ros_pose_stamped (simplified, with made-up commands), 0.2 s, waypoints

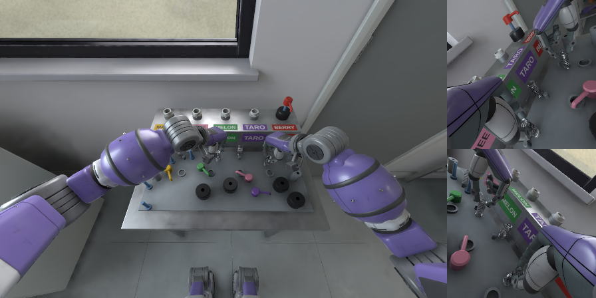R 461 -166 64, 3 2 -100, 87 50 3, 7, tips 15 30 125, 15 60 126, 7 43 75, -10 40 66. L 481 19 65, 3 -2 -100, -77 64 -4, 8, tips 15 -29 125, 16 -59 126, 6 -43 75, -10 -40 66. Base. Head 0 55. Camera 157 0 546, 57 0 -82, 0 -100 0
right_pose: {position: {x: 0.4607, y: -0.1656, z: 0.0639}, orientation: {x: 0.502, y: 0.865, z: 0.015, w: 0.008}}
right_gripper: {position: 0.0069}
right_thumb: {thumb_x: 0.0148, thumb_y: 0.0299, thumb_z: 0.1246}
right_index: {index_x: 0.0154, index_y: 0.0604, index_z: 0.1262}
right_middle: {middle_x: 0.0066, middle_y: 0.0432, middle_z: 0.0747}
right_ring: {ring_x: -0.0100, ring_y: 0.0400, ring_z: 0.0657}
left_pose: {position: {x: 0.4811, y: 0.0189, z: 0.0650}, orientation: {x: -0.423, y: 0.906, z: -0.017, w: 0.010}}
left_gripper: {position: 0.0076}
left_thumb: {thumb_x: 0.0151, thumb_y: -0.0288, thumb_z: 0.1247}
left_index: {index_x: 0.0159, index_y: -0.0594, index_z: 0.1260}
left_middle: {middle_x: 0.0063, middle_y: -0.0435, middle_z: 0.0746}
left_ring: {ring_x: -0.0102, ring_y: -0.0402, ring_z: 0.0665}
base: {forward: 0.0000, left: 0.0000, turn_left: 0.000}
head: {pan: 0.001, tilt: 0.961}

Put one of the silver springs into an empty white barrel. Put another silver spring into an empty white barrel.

right_pose: {position: {x: 0.4607, y: -0.1656, z: 0.0679}, orientation: {x: 0.500, y: 0.866, z: 0.012, w: 0.013}}
right_gripper: {position: 0.0000}
right_thumb: {thumb_x: 0.0169, thumb_y: 0.0422, thumb_z: 0.1210}
right_index: {index_x: 0.0175, index_y: 0.0489, index_z: 0.1217}
right_middle: {middle_x: 0.0066, middle_y: 0.0434, middle_z: 0.0707}
right_ring: {ring_x: -0.0100, ring_y: 0.0400, ring_z: 0.0627}
left_pose: {position: {x: 0.4811, y: 0.0189, z: 0.0690}, orientation: {x: -0.423, y: 0.906, z: -0.015, w: 0.006}}
left_gripper: {position: 0.0000}
left_thumb: {thumb_x: 0.0160, thumb_y: -0.0425, thumb_z: 0.1206}
left_index: {index_x: 0.0173, index_y: -0.0479, index_z: 0.1215}
left_middle: {middle_x: 0.0063, middle_y: -0.0437, middle_z: 0.0696}
left_ring: {ring_x: -0.0102, ring_y: -0.0402, ring_z: 0.0613}
base: {forward: 0.0001, left: -0.0002, turn_left: -0.001}
head: {pan: -0.017, tilt: 0.955}
